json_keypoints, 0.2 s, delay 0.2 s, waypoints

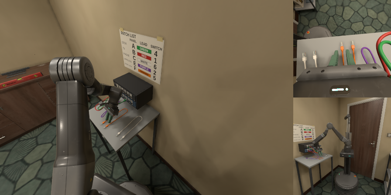R 310 -423 55, 19 46 -87, 93 -38 0, 24. Base. Head -67 42. Camera -137 -80 718, 29 -69 -67, -92 -38 0
{"arm": {"points": [286.7, -478.7, 158.7, 289.2, -414.8, 54.8, 330.0, -431.4, 55.0]}, "base": [0.0, 0.0, 0.000], "head": [-1.177, 0.732]}

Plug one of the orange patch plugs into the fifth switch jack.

{"arm": {"points": [295.3, -461.8, 129.0, 297.5, -398.4, 24.8, 338.4, -414.9, 24.9]}, "base": [-0.1, -0.4, -0.001], "head": [-1.172, 0.731]}
